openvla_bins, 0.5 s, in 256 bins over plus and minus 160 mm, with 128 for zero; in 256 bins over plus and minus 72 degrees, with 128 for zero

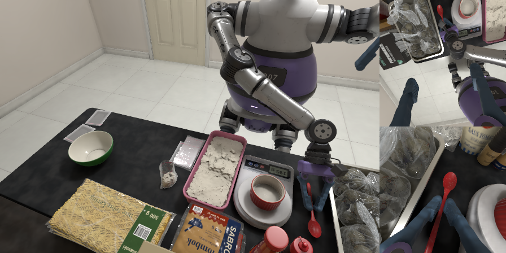R 347 223 590, -11 99 -4, -98 -10 17, 6. L 425 -124 439, 3 74 67, -94 -21 28, 100. Camera 597, -3 -74 -67

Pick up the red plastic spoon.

113 63 92 132 129 128 1 161 148 106 128 128 128 255
